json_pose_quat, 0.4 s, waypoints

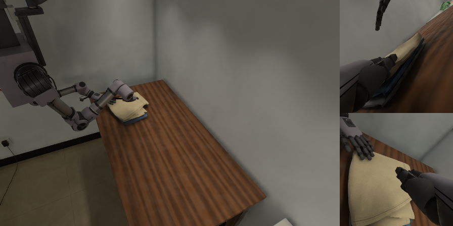R 491 -151 153, -2 -3 -100, 60 80 -4, 30, tips 55 104 74, 30 143 96, 5 154 102, -20 144 98, -44 122 85. L 432 148 1, 27 -33 -91, -57 70 -42, 29, tips 55 -104 75, 30 -143 97, 5 -154 102, -20 -145 98, -44 -122 85. Base. Camera 14 -1137 1015, 50 58 -64, 78 -63 4
{"right": {"position": [0.491, -0.151, 0.153], "rotation": [0.007, -0.317, -0.948, 0.017], "gripper": 0.030, "thumb": [0.055, 0.104, 0.074], "index": [0.030, 0.143, 0.096], "middle": [0.005, 0.154, 0.102], "ring": [-0.020, 0.144, 0.098], "little": [-0.044, 0.122, 0.085]}, "left": {"position": [0.432, 0.148, 0.001], "rotation": [0.071, -0.328, 0.919, -0.205], "gripper": 0.029, "thumb": [0.055, -0.104, 0.075], "index": [0.030, -0.143, 0.097], "middle": [0.005, -0.154, 0.102], "ring": [-0.020, -0.145, 0.098], "little": [-0.044, -0.122, 0.085]}, "base": [0.000, 0.000, 0.000]}

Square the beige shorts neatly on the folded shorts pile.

{"right": {"position": [0.491, -0.150, 0.153], "gripper": 0.029, "thumb": [0.056, 0.104, 0.074], "middle": [0.005, 0.153, 0.102], "ring": [-0.020, 0.145, 0.098]}, "left": {"position": [0.429, 0.148, -0.006], "rotation": [0.071, -0.328, 0.920, -0.204], "thumb": [0.055, -0.104, 0.074], "middle": [0.005, -0.153, 0.103], "little": [-0.044, -0.121, 0.085]}}
